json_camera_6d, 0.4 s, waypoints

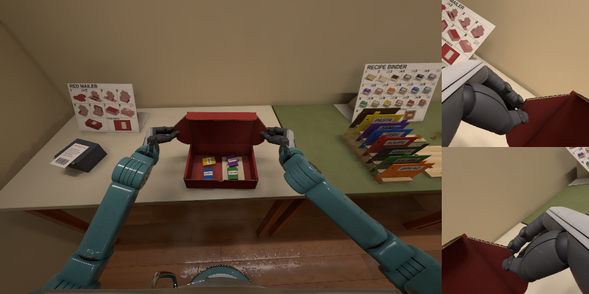R 158 -51 559, -62 -30 73, 76 -49 44, 0, tips 15 40 123, 22 52 124, 2 52 124. L -165 -55 563, 65 -28 71, 72 51 -46, 0, tips 15 -41 124, 21 -51 126, 3 -53 124. Base. Head 0 48. Camera 566, 0 -67 -74
{"right": {"position": [0.158, -0.051, 0.559], "rotation": [-0.220, -0.819, -0.530, 0.755, -0.487, 0.438], "gripper": 0.000, "thumb": [0.015, 0.040, 0.123], "index": [0.022, 0.052, 0.124], "middle": [0.002, 0.052, 0.124]}, "left": {"position": [-0.165, -0.055, 0.563], "rotation": [0.228, -0.812, -0.537, 0.725, 0.510, -0.463], "gripper": 0.000, "thumb": [0.015, -0.041, 0.124], "index": [0.021, -0.051, 0.126], "middle": [0.003, -0.053, 0.124]}, "base": [0.000, 0.000, 0.000], "head": [-0.001, 0.837]}

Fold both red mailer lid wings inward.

{"right": {"position": [0.131, -0.038, 0.553], "rotation": [-0.162, -0.877, -0.453, 0.910, -0.311, 0.275], "gripper": 0.000, "thumb": [0.020, 0.074, 0.105], "index": [0.019, 0.030, 0.112], "middle": [0.005, 0.041, 0.118]}, "left": {"position": [-0.138, -0.041, 0.557], "rotation": [0.175, -0.875, -0.452, 0.889, 0.337, -0.309], "gripper": 0.000, "thumb": [0.020, -0.076, 0.103], "index": [0.018, -0.025, 0.111], "middle": [0.005, -0.042, 0.118]}, "base": [0.000, 0.000, 0.000], "head": [-0.003, 0.839]}
